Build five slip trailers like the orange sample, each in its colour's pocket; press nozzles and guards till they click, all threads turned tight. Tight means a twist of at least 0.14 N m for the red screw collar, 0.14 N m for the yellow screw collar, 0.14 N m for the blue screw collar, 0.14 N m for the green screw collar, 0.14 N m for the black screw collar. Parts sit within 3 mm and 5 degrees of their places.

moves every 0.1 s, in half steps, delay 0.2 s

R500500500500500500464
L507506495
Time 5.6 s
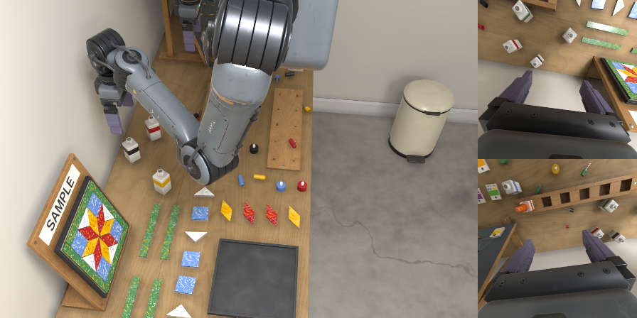C549 R464718564500600500488500401094e515621609 L423721481500600500489500401094e484688417

L518516488
L545518470
L574512448
L591508428
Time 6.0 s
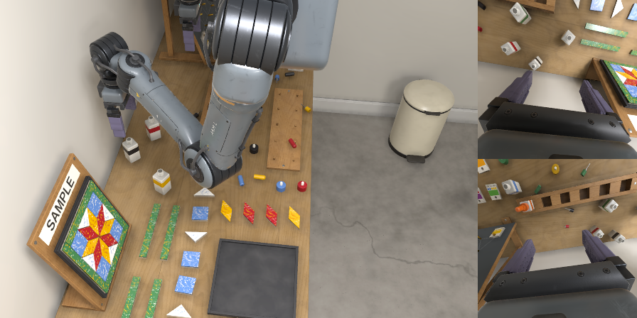C549 R464718564500600500488500401085e515621609 L426723479500600500489500401094e485689415

L591506418
L582504409
L573504401
L562504394
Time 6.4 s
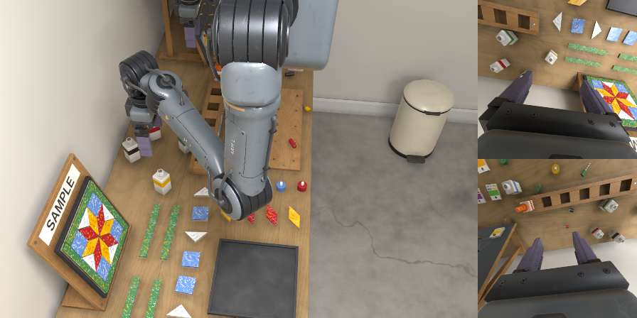C549 R464718564500600500488500401058e515621609 L446725462500600500489500401094e500691397

L551504386
L533504382
L520502378
L505502380
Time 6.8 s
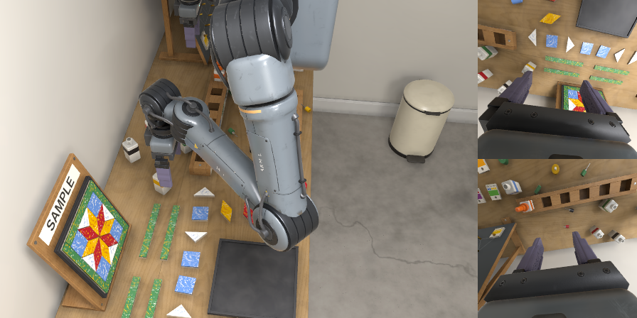C549 R464718564500600500488500401058e515621609 L459726438500600501489501401094e519685377

L493504380
L486504389
L484502405
L484502431
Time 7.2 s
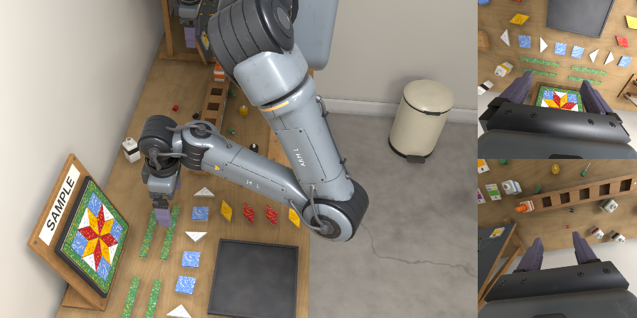C549 R464718564500600500488500401058e515621609 L460726411500600501488501401094e541678377

L486502458
L491502478
L497502493
hold
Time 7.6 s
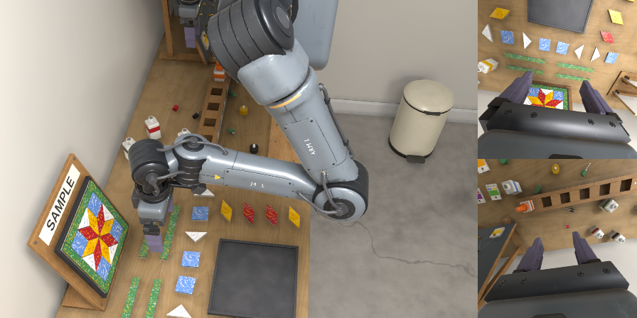C549 R464718564500600500488500401058e515621609 L457726397500600501489501401094e545678388

hold
hold
B496502500
B485506500
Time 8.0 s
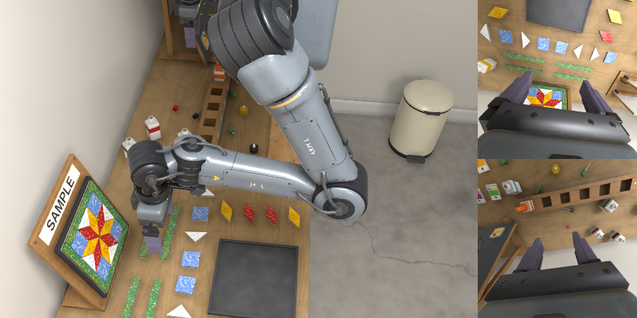C549 R464718564500600500488500401058e515621609 L457726397500600500489500401094e545679388

B471511500
B459515500
B452518500
B448520501
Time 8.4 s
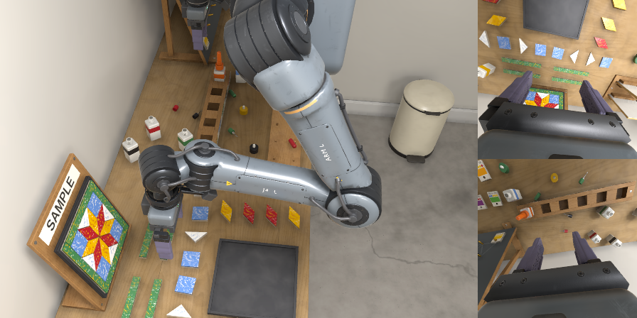C549 R472718560500600500488500401058e521621605 L465726393500600500489500401094e551679384

B450520501
B456517500
B466513500
B478508500
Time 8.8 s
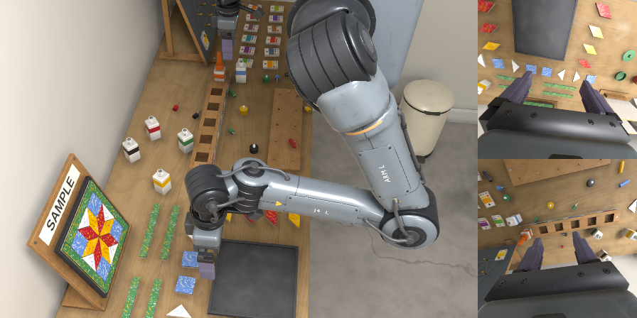C549 R494719548500600500489500401058e542621594 L487726381500600500489500401094e572679373

hold
hold
hold
hold
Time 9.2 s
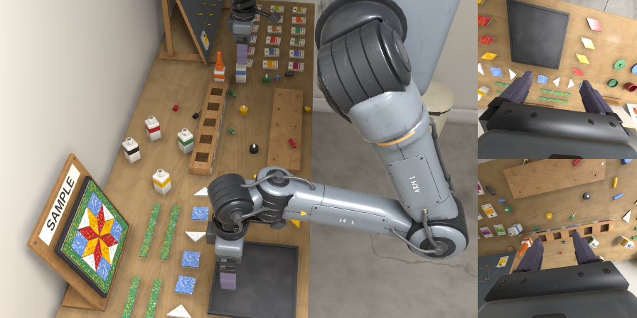C549 R501718544500600500489500401058e552621589 L494726377500600500489500401094e582679368

hold
hold
R500502500 L500502500
R500512500e500512500 L500512500e500512500
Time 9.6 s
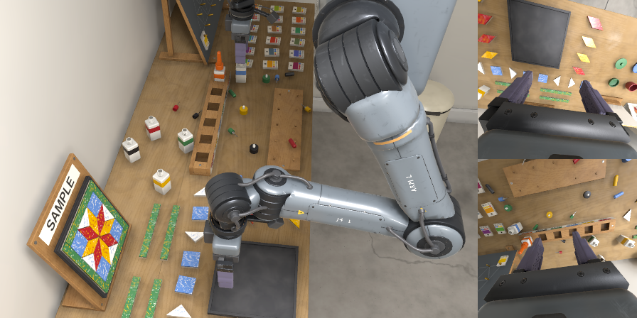C549 R501718545500600500489500401058e551621589 L494726378500600500489500401094e582679369

R500526500e500526500 L500526500e500526500
R500532500e500534500 L500532500e500536498
R500528500e500530500 L500528500e500532498
R500516500e500516500 L500516500e500518498
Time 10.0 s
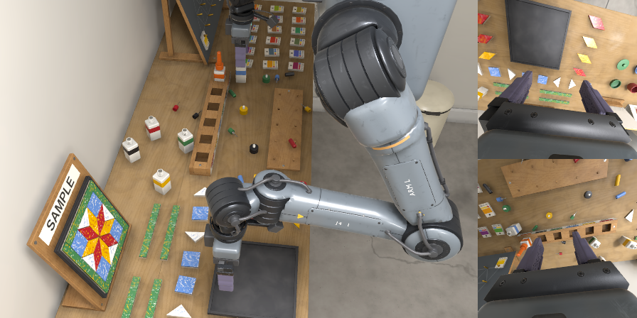C549 R501722545500600500489500401058e551624589 L494730378500600500489500401094e582681369

hold
hold
hold
hold
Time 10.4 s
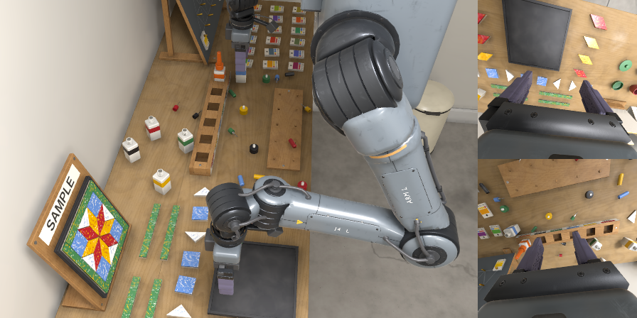C549 R501725545500600500488500401058e551628589 L494733378500600500489500401094e582686368

hold
R498500498
R489502492499496504500
R477504480497492508500
R462504468494488511500
R448504456493484517500e491534493
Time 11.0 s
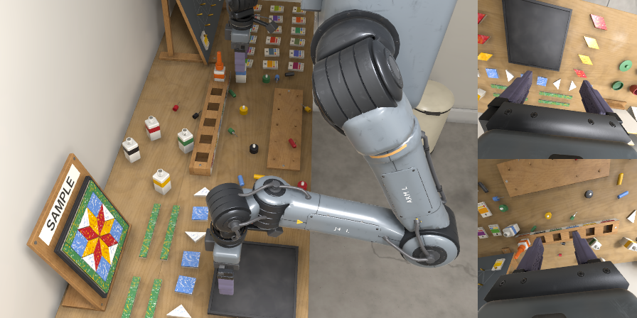C549 R500726544499600500490500401058e551629589 L494733378500600500489500401094e582686368

R435504444493480523500e488542488
R425500432494478527500e484552484
R416492427493476531500e485558480
R411488420493478533500e485564476
